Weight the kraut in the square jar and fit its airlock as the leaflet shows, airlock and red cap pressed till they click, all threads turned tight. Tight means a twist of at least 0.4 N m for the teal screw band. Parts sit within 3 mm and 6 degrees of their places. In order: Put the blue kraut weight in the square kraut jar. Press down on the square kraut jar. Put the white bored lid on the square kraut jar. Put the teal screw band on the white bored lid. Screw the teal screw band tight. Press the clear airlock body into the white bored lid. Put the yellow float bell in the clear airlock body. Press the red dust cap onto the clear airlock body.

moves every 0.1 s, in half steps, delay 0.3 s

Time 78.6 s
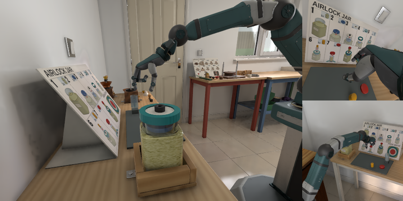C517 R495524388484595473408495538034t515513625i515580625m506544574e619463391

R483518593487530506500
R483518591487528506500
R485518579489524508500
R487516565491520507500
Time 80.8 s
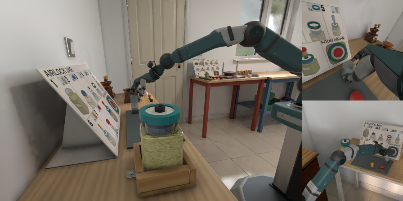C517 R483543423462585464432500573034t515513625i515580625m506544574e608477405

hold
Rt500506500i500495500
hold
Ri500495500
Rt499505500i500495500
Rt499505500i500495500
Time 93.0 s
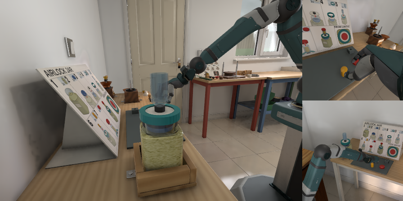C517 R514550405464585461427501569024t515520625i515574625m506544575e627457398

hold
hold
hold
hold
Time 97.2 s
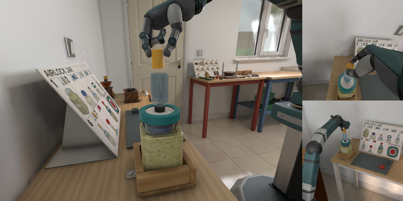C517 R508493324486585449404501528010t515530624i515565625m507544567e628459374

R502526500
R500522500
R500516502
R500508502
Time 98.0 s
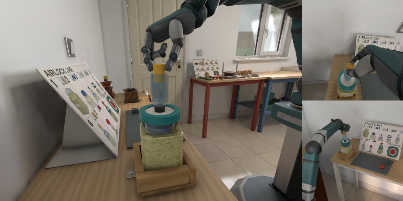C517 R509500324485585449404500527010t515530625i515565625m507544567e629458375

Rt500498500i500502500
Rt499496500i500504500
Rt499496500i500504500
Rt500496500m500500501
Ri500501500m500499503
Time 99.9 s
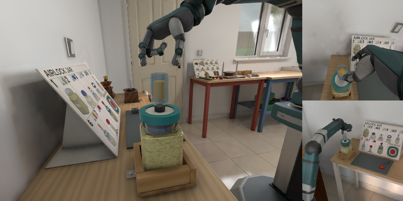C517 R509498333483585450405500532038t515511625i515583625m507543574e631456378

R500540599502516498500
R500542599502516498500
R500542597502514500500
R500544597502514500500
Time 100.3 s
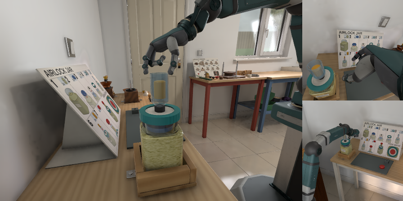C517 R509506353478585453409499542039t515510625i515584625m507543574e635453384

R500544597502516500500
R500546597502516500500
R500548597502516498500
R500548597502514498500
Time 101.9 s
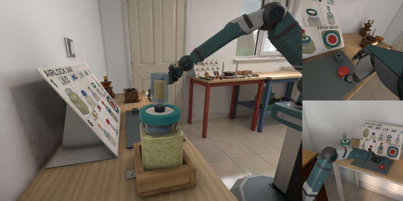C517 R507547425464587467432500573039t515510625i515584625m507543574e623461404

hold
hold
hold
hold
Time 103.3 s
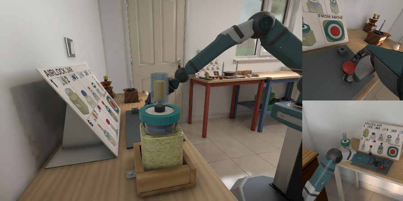C517 R502560422465587466430500572039t515510625i515584625m507543574e615469405

Rt500506500i500495500
hold
Rt500506500i500495500
Rt500504500i500495500
Ri500495500
Rt500503500i500495500
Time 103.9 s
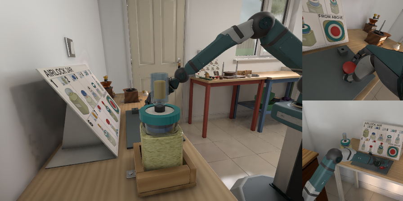C517 R502560422465587466430500572033t516514625i515580625m507543574e615469405

Rt499504500i500495500
Rt499502500i500498500
Rt500506499i501495499m500500498
Rt500507499i501494499m500500497
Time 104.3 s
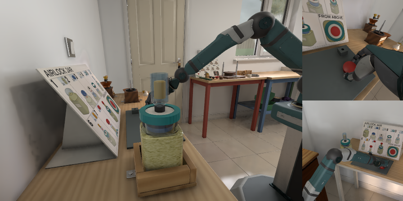C517 R502560422465587466430500572028t516516625i515575626m507543574e615469405

R502490498t500508499i501492499
R501466494500498500500m500500497
R501442482500496500500m500500497
R501428464500494500500i500493499m500500497
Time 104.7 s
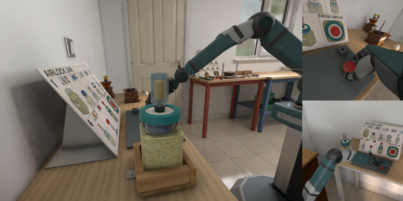C517 R502560422465587466430500572026t516517625i516574625m507543572e615469405

R502422447500492500500m500500497
R504420433500490500500
R503422423500488500500t500506499i500495499m500500497
R502426419500486498500t500505499i500496499m500501499
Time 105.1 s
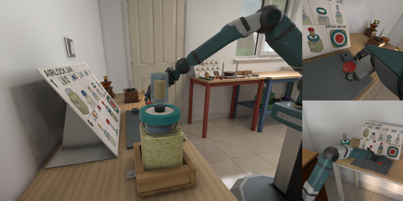C517 R503547416466587465428500569026t516517625i515574626m507543569e620464402

R504432415500486498500
R505434410500486500500m500500501
R505436408500484500500
R505438408500484500500t500506500i501494500
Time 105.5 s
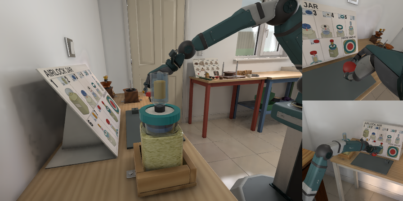C517 R504529398471588462421500561027t516517624i515574625m507544566e628457395

R505442406500484500500
R504442404500484500500t500507499i501493499m500501499
R504446402500484500500i501492499
R506450400498484500500m500501498
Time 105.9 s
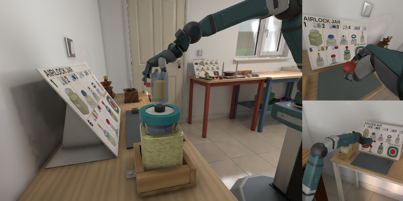C517 R505517381474588459415500553027t516517624i515574625m507544567e631455391

R506452400498484500500i501493499
R505454398500484500500
R505458398500484498500
R507462396500484500500
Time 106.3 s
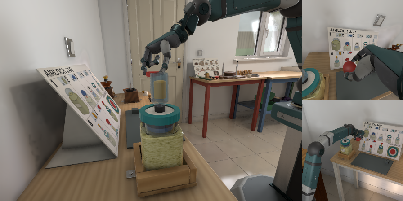C517 R506505360479588456409500542027t516517624i515574626m507545566e632454386

R505474398498484500500
R505488408498486500500
R504506429500490500500
R504520455500494500500
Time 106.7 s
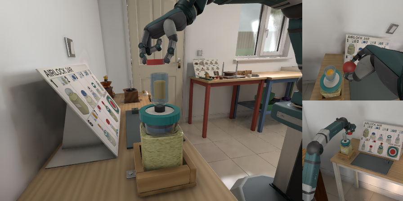C517 R507496338485588454405500530027t516517624i515574626m507545565e629457380

R503522477i501494499
R503512490t500505499i501496499m500499501
R501502496500500502500i500496499m500499502
Rt500505500
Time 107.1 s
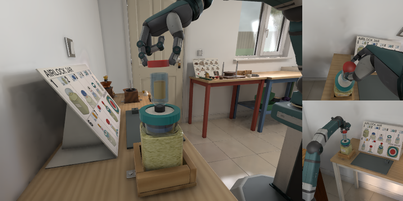C517 R508498325489588453403500524027t516517624i515574626m507545565e626460374

R500500500500500500500i500494500
Rt500513499i501487498m500500501
Rt501524495i503476494
Rt502532491i504469490m500501499
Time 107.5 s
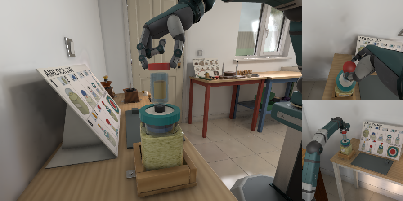C517 R508499324489588453403500523027t516517624i515574625m507544567e626460374

Rt502525494i504476493m500500497
Rt501517496i503484496
Rm500500497
Rm500501498
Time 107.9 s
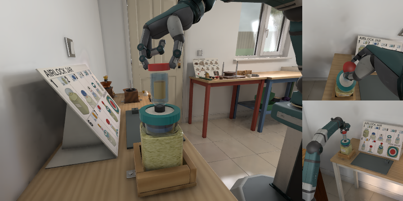C517 R508499324489588453403500523025t516519624i514573625m507544566e626460374

R500506502
R500518502
R500524500
R500520500
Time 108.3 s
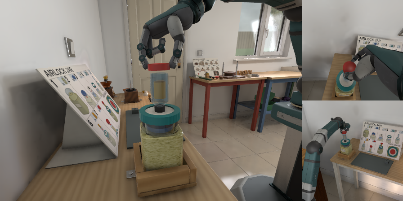C517 R508499324489588453403500523026t516518624i515573625m507545563e626460374

R500516500
R500516500t501519497i502482496
R500518500t500522495i502478494
Rt501526494i503474493
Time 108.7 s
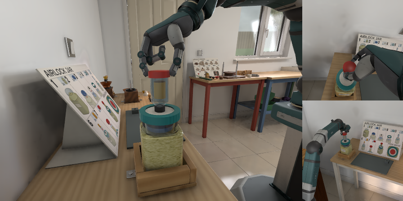C517 R508503324488587453403500523026t516518624i516573625m507545563e627460374

Rt501529492i503471491
Rt501533490i504468489
Rt501536489i504465487
R498512500
R498506500
R498502498
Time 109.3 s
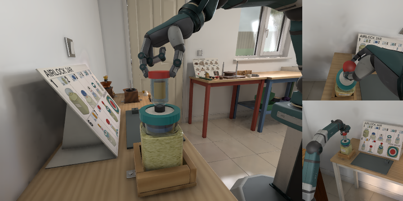C517 R508504324488587453403499523025t517519624i517573625m507545563e627459374

R498498498
R500496498500500500500
Rt503536488
hold
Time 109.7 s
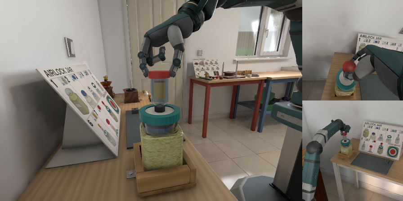C517 R508503324489588453403500524025t516519624i518572625m507545563e626460374

hold
Rt502519496i500482495
Rt500499500i500499500
R500498500t500498500i500502500
Rt500496500i501504500
Rt500490499i500510500m500499503
Ri499511500m500499507
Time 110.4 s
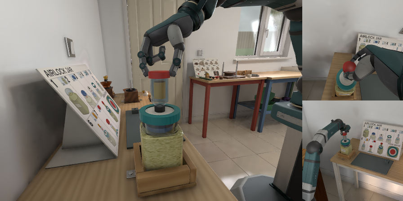C517 R508503324489587453403500524026t515518624i517573625m507545563e627460374

Rt500495500i498506500m500498507
Ri498501500m500499507
Rt500502501m500500505
hold
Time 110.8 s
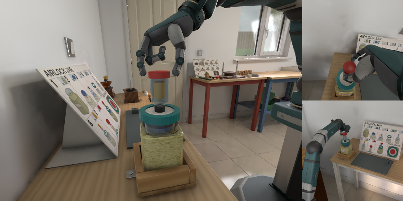C517 R508503324489587453403500524038t515510624i517582626m507544566e627460374

Rt500501500
hold
hold
R502482502t500487500i500513500
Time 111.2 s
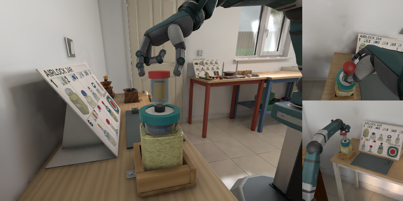C517 R508503324489587453403500524039t515510625i515583626m507543573e627460374

R507464503t500484500i500516500
R524456511
R543458518
R562468525
R575480530
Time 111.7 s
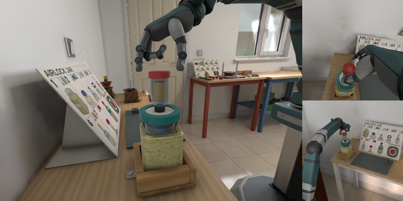C517 R509498325488587453403500524057t515498625i515597626m507544574e629458375

R573488530500502500500
R563490527
R549494519
R536496513
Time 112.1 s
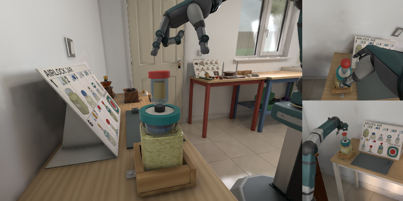C517 R523492330488587453403499524063t515494624i515600626m507544574e645449380

R519496507
hold
hold
hold
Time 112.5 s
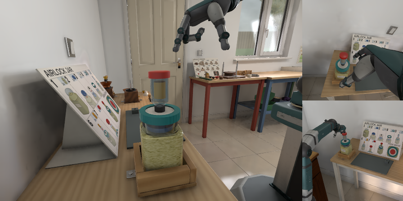C517 R533491334487587453403499525063t515494624i515600626m507544574e652446383

hold
hold
hold
hold
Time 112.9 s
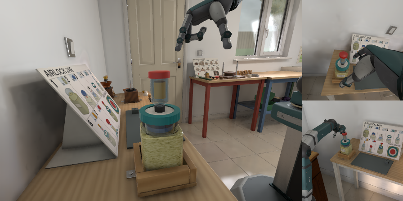C517 R533490334488587453403500525063t515494624i515600626m507544574e653446383

hold
hold
hold
hold
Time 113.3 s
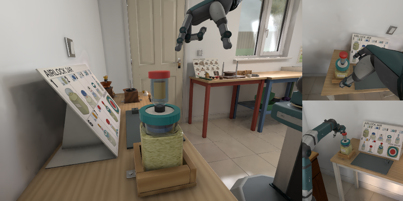C517 R533490334488587453403500524063t515494624i515600626m507544574e653446383

hold
hold
hold
hold
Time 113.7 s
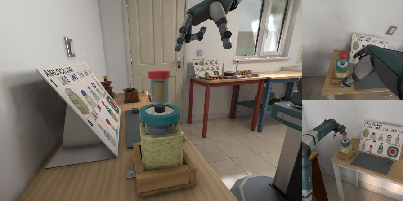C517 R533490334488587453403500525063t515494624i515600626m507544574e653446383

done
